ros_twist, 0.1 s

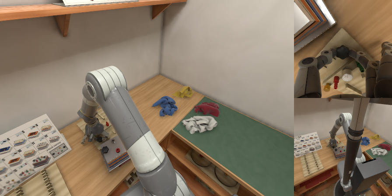R 593 117 917, 2 1 -100, 57 82 2, 31, tips 0 -29 175, 30 107 170, 0 25 177, -30 106 171. Base. Head -35 41. Camera 9 109 1719, 62 -43 -66, -57 -82 0

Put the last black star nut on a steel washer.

twist: {linear: {x: 0.001, y: 0.003, z: 0.070}, angular: {x: 0.00, y: 0.00, z: 0.00}}
gripper: {position: 0.016}
thumb: {thumb_x: 0.000, thumb_y: 0.000, thumb_z: 0.000}
index: {index_x: 0.000, index_y: -0.034, index_z: 0.016}
middle: {middle_x: 0.000, middle_y: 0.000, middle_z: 0.000}
ring: {ring_x: 0.000, ring_y: -0.019, ring_z: 0.013}
cmd_vel: {linear: {x: 0.000, y: 0.000}, angular: {z: 0.00}}
head: {pan: 0.00, tilt: 0.00}
